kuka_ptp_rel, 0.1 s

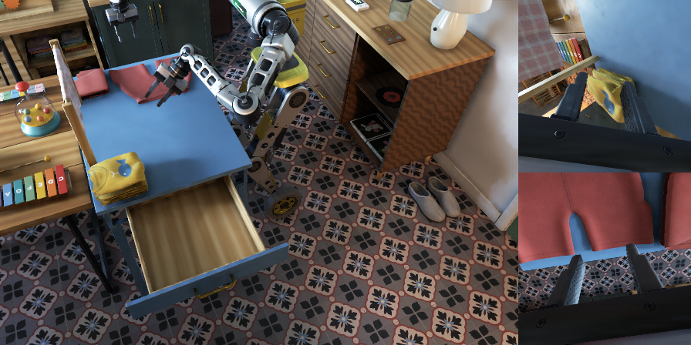R joints 96 49 -91 89 -87 93 -52, 493 -270 979, 0 -1 -100, 100 3 0, 50. L joints 60 39 -68 122 24 -89 133, 505 128 960, 75 1 -66, -59 47 -66, 40. Torso joints 398. Base. Camera 680 1362 1949, -28 -59 -76, -90 43 0

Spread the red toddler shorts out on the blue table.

R: PTP_REL {A1 -0.25, A2 -0.42, A3 -0.05, A4 -1.33, A5 -0.18, A6 -0.20, A7 -0.92}
L: PTP_REL {A1 0.78, A2 -0.94, A3 -0.68, A4 -0.73, A5 0.84, A6 -0.33, A7 -2.20}
